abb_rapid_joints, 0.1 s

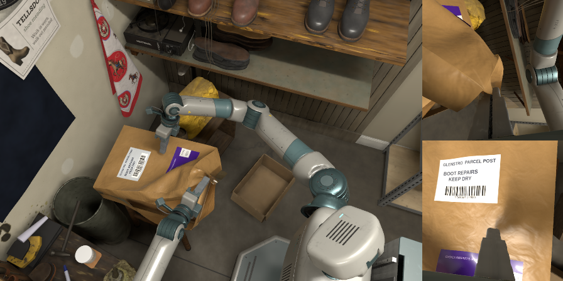R joints 65 43 -47 84 -100 93 -145, 713 -298 845, 16 33 -93, -1 -94 -34, 0. L joints 86 22 -95 114 95 -20 -108, 478 -199 922, -10 -90 -42, -13 -41 90, 2. Torso joints 578. Camera 290 192 2000, 18 -46 -87, -94 -34 -2
T_ROB_R: MoveAbsJ [65.1,43.2,-47.1,84.5,-100.3,93.5,-144.9], vmax, fine, tool0;
T_ROB_R: g_MoveTo 0.0;
T_ROB_L: MoveAbsJ [86.4,22.2,-95.3,113.6,95.5,-20.4,-107.5], vmax, fine, tool0;
T_ROB_L: g_MoveTo 1.6;
Set_torso [577.6];

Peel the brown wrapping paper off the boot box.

T_ROB_R: MoveAbsJ [64.7,44.1,-45.5,77.7,-98.2,92.7,-143.3], vmax, fine, tool0;
T_ROB_R: g_MoveTo 0.1;
T_ROB_L: MoveAbsJ [92.7,19.0,-98.3,114.4,86.6,-22.0,-87.7], vmax, fine, tool0;
T_ROB_L: g_MoveTo 1.4;
